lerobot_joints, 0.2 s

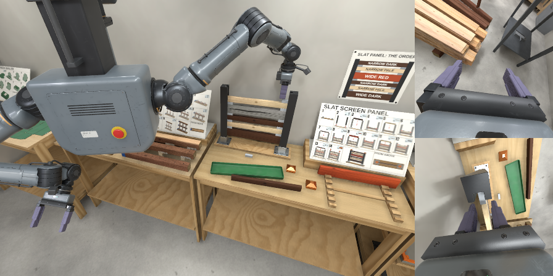R joints -15 130 -30 74 -52 50 18, 326 -744 377, 0 0 -100, -93 38 0, 34. L joints -57 55 -57 142 56 -112 18, -189 273 131, -78 22 -59, 11 97 22, 94. Torso joints 407. Base. Camera -662 -333 840, 81 -1 -58, -4 -100 -4
{"right_j1.pos": -14.9, "right_j2.pos": 130.3, "right_j3.pos": -30.3, "right_j4.pos": 73.7, "right_j5.pos": -52.4, "right_j6.pos": 50.2, "right_j7.pos": 17.8, "right_grip.pos": 36, "left_j1.pos": -57.3, "left_j2.pos": 55.3, "left_j3.pos": -56.9, "left_j4.pos": 141.8, "left_j5.pos": 55.8, "left_j6.pos": -111.7, "left_j7.pos": 18.2, "left_grip.pos": 100, "t1.pos": 407.0, "forward.pos": 0.0, "left.pos": 0.0, "turn_left.pos": 0.0}

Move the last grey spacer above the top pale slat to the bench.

{"right_j1.pos": -16.8, "right_j2.pos": 128.2, "right_j3.pos": -29.8, "right_j4.pos": 72.1, "right_j5.pos": -50.9, "right_j6.pos": 48.9, "right_j7.pos": 17.9, "right_grip.pos": 36, "left_j1.pos": -57.2, "left_j2.pos": 55.3, "left_j3.pos": -56.9, "left_j4.pos": 141.8, "left_j5.pos": 55.7, "left_j6.pos": -111.8, "left_j7.pos": 18.2, "left_grip.pos": 100, "t1.pos": 407.0, "forward.pos": 0.2, "left.pos": 0.1, "turn_left.pos": 0.0}
